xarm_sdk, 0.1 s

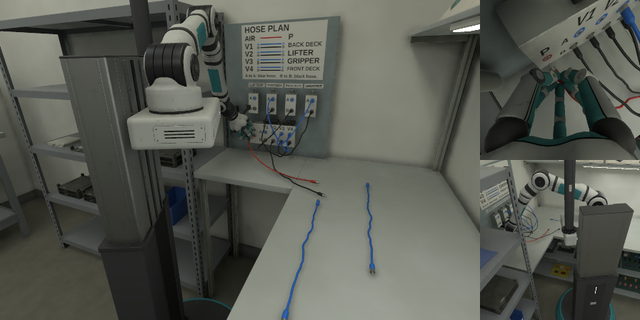R 288 652 124, 55 32 -77, -18 -85 -49, 10, tips 0 -13 147, 12 -4 147, 8 11 147, -8 10 147, -13 -4 147. Base. Camera 224 -713 530, 1 93 -37, 100 -2 -2
arm.set_servo_cartesian([288.1, 651.5, 124.2, -147.6, -24.3, -26.8])
arm.set_gripper_position(56)
arm.move_thumb(0.0, -13.2, 146.9)
arm.move_index(12.3, -3.9, 146.6)
arm.move_middle(8.3, 10.5, 146.8)
arm.move_ring(-8.1, 10.2, 146.6)
arm.move_little(-12.6, -4.3, 146.8)
base.move(0.0, 0.0, 0.0)

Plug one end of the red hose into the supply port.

arm.set_servo_cartesian([289.2, 652.4, 123.9, -147.7, -24.4, -26.7])
arm.set_gripper_position(0)
arm.move_thumb(0.0, -12.6, 146.7)
arm.move_index(12.0, -4.0, 146.5)
arm.move_middle(-0.7, 6.6, 142.4)
arm.move_ring(1.8, 10.2, 143.6)
arm.move_little(-12.1, -4.3, 146.7)
